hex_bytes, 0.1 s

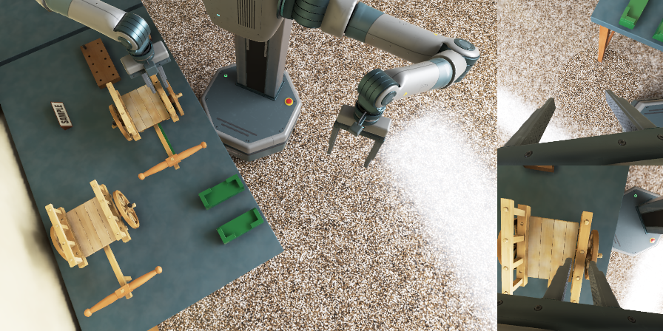R -302 957 592, 0 100 0, 88 0 48, 34. L 293 917 329, -2 95 -30, -90 11 41, 100. Base. Camera 1136, 0 95 31, 100 0 0

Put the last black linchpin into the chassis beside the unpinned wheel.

85F7D77BB8008027F1BC7800800800800800800380800800800
